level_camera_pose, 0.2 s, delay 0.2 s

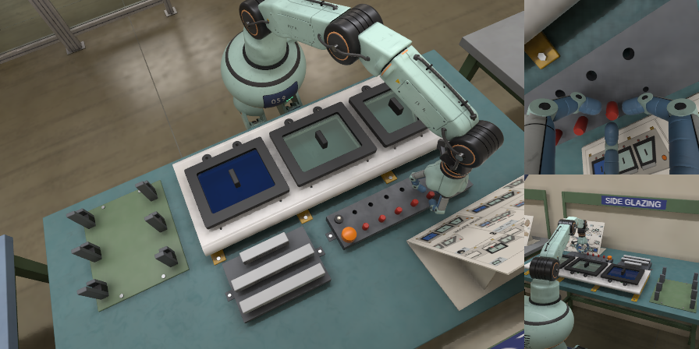R 363 832 353, 0 100 0, 81 0 -59, 29, tips 0 -22 132, 20 12 133, -20 11 132. Base. Camera 866, -10 88 47, 99 11 0
R591708338500600500581500441029t500500500i500500500m500500500 B500500500

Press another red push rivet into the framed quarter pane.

R591708338500600500581500441019t500505500i495496500m505497500
